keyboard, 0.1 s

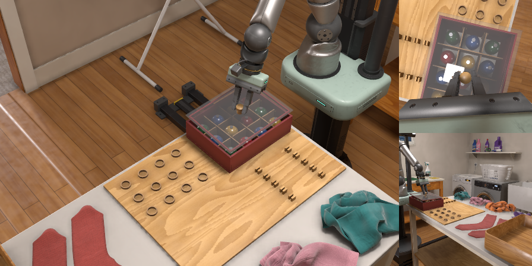R 111 1153 1232, -20 94 -28, -86 -3 51, 23. Base. Camera 1275, -1 72 70, 100 1 0

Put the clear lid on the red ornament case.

> f3 s2 x23
